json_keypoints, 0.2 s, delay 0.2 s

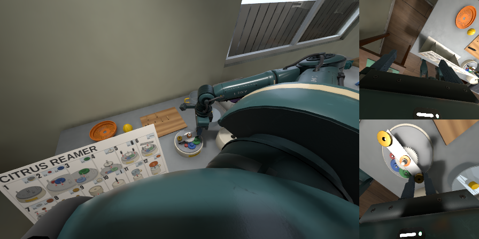R 290 -363 906, 0 1 -100, 73 -69 -1, 24. L 505 314 1252, 0 0 -100, 0 -100 0, 110. Base. Head -42 48. Camera 88 -53 1381, 50 -45 -74, -67 -74 0
{"right": {"points": [289.6, -364.2, 1026.1, 273.8, -347.8, 906.2, 305.6, -377.8, 905.9]}, "left": {"points": [505.4, 313.7, 1372.0, 505.4, 248.6, 1252.1, 505.3, 378.6, 1252.0]}, "base": [0.0, 0.0, 0.000], "head": [-0.734, 0.838]}

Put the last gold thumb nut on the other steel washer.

{"right": {"points": [288.1, -364.4, 1026.0, 288.9, -353.1, 906.1, 287.8, -373.0, 905.9]}, "left": {"points": [505.2, 313.7, 1372.1, 505.2, 248.6, 1252.1, 505.1, 378.6, 1252.0]}, "base": [-0.2, 0.0, 0.000]}
